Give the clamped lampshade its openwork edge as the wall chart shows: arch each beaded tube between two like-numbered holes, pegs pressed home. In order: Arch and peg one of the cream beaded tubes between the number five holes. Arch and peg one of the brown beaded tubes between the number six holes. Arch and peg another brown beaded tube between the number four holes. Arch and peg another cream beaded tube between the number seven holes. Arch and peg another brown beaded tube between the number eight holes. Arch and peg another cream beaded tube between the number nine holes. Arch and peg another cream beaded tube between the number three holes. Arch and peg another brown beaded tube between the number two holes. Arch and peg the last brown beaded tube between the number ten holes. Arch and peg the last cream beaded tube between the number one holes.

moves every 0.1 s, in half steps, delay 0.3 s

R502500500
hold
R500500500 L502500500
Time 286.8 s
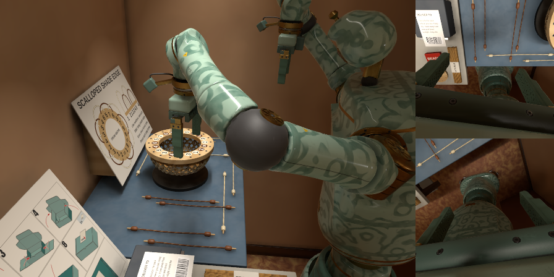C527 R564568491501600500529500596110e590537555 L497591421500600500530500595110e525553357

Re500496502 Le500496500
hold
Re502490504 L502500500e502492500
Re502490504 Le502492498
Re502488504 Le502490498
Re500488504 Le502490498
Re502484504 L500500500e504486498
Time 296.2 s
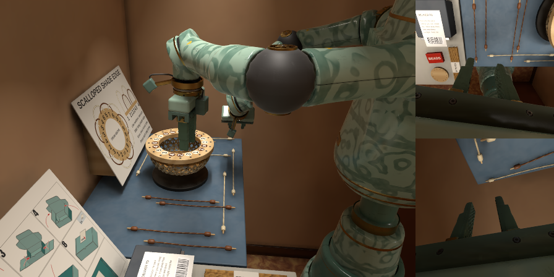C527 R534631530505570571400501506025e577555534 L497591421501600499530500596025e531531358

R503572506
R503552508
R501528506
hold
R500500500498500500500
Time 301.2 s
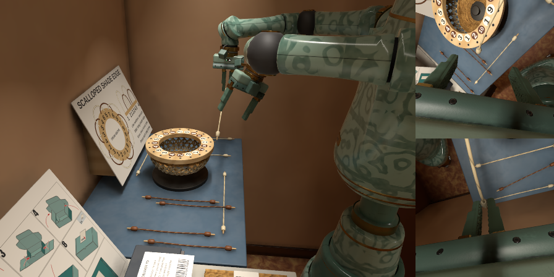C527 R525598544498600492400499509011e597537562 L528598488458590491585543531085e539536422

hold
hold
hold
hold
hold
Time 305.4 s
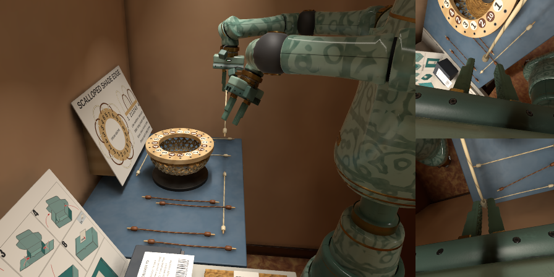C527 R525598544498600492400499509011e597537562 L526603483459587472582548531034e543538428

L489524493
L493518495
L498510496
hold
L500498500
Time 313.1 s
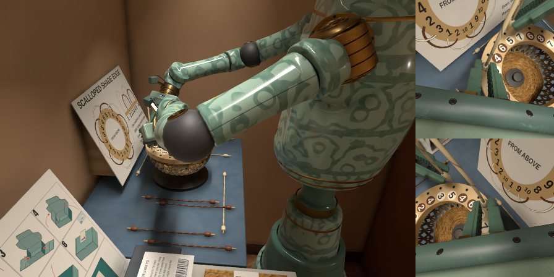C527 R459620501464571439414500551011e547566556 L465620477463571560585500553011e499562376

R500512502498500502500 L502510502498500496500
R500510498 L500510498
R502508498 L500508498500500500500
R502508500 L502508500
R500508500 L502508502
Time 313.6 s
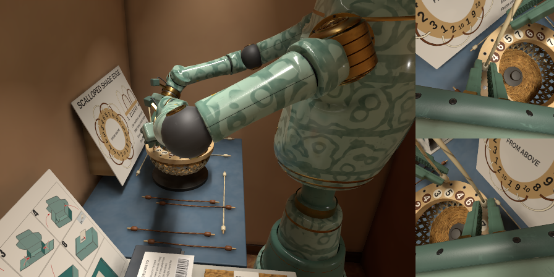C527 R459623502462568438414499551011e549569555 L466622479466575557585498553011e498562379

R500506500
hold
hold
R500506502 L500506500
R500510502 L500510500
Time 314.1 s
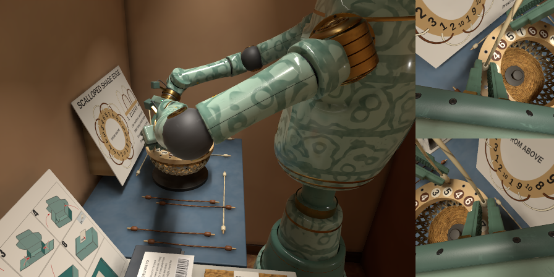C527 R459624501462568437414499551011e549570555 L466624479465574557585499553011e499563379

R500514502 L500514500
R500514500 L500514500
R500516500 L502514500
R500516500 L502514500
R500516500
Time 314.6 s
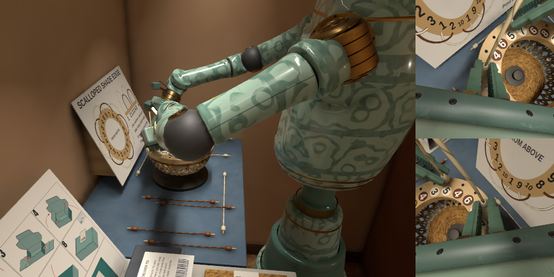C527 R459625502461567437414499551011e549570554 L466625479465574558585499553012e499563379

hold
R500508500 L500508500
R500500502 L500504500
hold
hold
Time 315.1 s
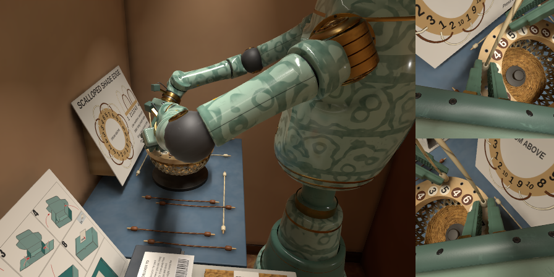C527 R459626501462568437414499551011e549571554 L466625479465574558585498553012e499564379

L502500500500500500510
L502498500500500500507
L500496500
L500494500
hold
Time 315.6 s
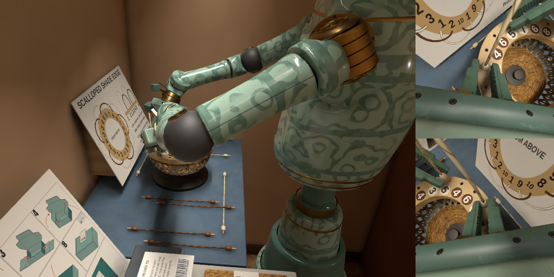C527 R459626501462568437414499551011e549571554 L466626479466574558585498553018e499564379

hold
L500500500500500500482
hold
hold
hold
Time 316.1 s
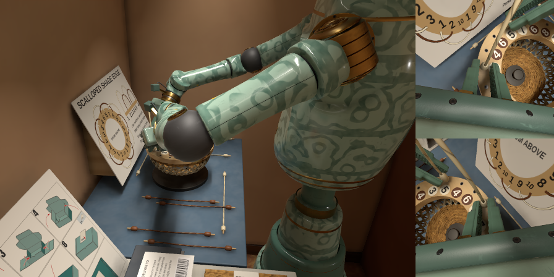C527 R459626501462568437414499551011e549571554 L466625479466574558585498553012e499563379

hold
L500502502494500499500
L498504502488500497500
L500506502494500501500
L500508502507500505500
L502508500517500510500
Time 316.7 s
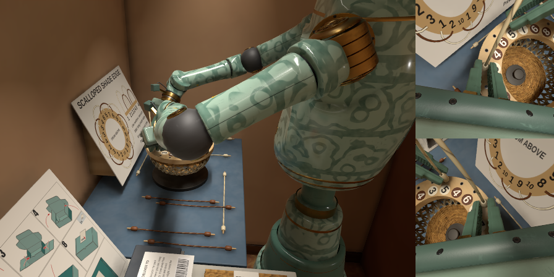C527 R459626501462568437414499551011e549571554 L466625479467577554585499553012e498562381

L502508500517500510500
L500506500506500503500
L500506502494500497500
L500504502489500495500e486482516
L500504502494500497500
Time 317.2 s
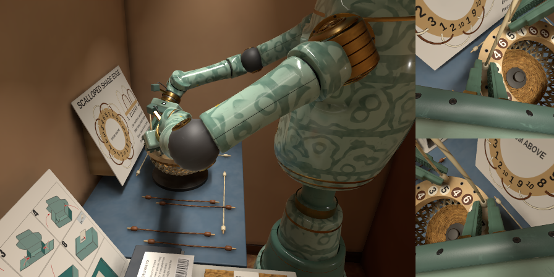C527 R459626501462568437414499551011e549571554 L466626479462569561585500553012e502567377

L500506502
L500508502
hold
hold
L500504500498500498500
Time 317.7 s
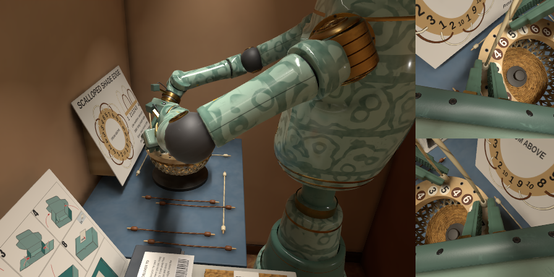C527 R459626501462568438414499551011e549570554 L466626479463572558585500553012e500564379

L500500502
hold
hold
R500500502500500500510 L500500502500500500510
R500500502500500500509 L500500502500500500509
hold
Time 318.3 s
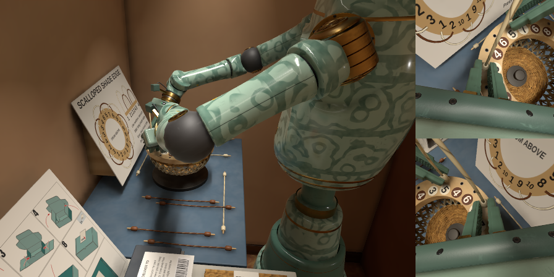C527 R459626501462568437414499551011e549570554 L466626479464573558585500553012e499564379

hold
R506490503 L507488491
R514478517 L516472478
R517470526 L521460470499496494500
R519466528 L525454469497490486500
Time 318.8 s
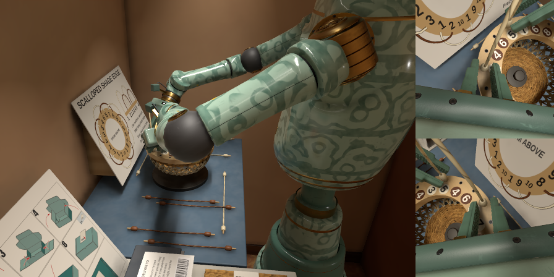C527 R459626502462568437414499551020e549570555 L466626479464573558585500553021e499564378

R515474523500500500504 L527458473494484479508
L526468477491480473500
R500496502 L524478481491478469500
L522486483490478467500e485470510
L525496485491478469500e485474512
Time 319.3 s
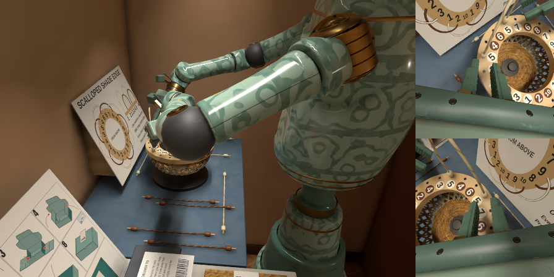C527 R463620508462568438414499551024e553567562 L472615472468579552580493560029e499557372

L525502485491478469500
R502500500 L525504485491478469500
L524506483488478467500
L524510483488478467500
L525512485491478469500
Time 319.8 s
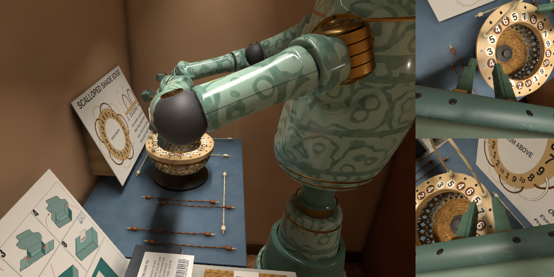C527 R463620508462568438414499551024e553568562 L478614467483590540561478576029e496551374

L527516485491478469500
L527516485491478469500
L527516485491478469500
L527518485491480469500
L525518485491480469500
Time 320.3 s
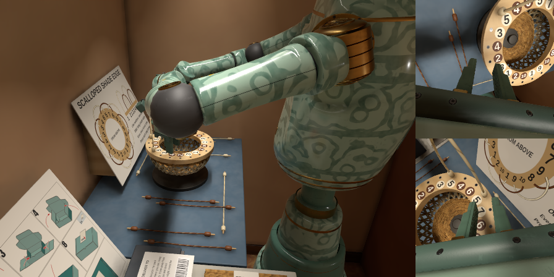C527 R463620508462568438414499551024e553568562 L485617463504595529536471589029e495550376

L527518485491478469500
L527520485491478469500
L527524487491478471500
L525526487491478471500
L525528485491478469500
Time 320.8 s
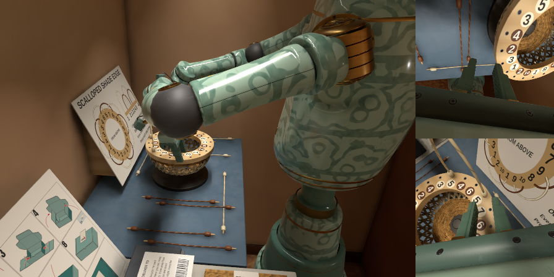C527 R463620508462568438414499551024e553568562 L492622459526594524509473596029e495552378

L527532485491478469500
L525534487491478471500
L525540487491478471500
L525550487491478469500
L525560487493480471500
